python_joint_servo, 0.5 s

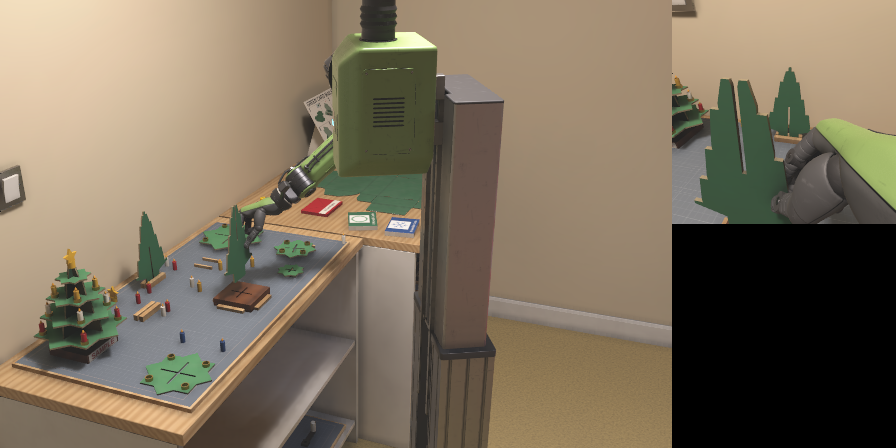R joints -41 58 85 7 102, 326 -464 158, 33 44 -84, 84 -54 5, 0, tips 15 40 123, 24 52 125, 6 53 125, -10 43 55. Torso joints 925. Base. Camera 267 1344 949, -9 -92 -38, -99 11 -1
arm.servo_j([-0.714, 1.016, 1.484, 0.123, 1.782])
arm.gripper.move(0.000)
arm.move_thumb(0.015, 0.040, 0.123)
arm.move_index(0.024, 0.052, 0.125)
arm.move_middle(0.006, 0.053, 0.125)
arm.move_ring(-0.010, 0.043, 0.055)
torso.move(0.925)
base.move(0.000, 0.000, 0.000)

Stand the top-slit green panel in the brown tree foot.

arm.servo_j([-0.720, 1.025, 1.488, 0.123, 1.792])
arm.move_thumb(0.022, 0.081, 0.096)
arm.move_index(0.017, 0.027, 0.111)
arm.move_middle(0.004, 0.032, 0.110)
torso.move(0.906)
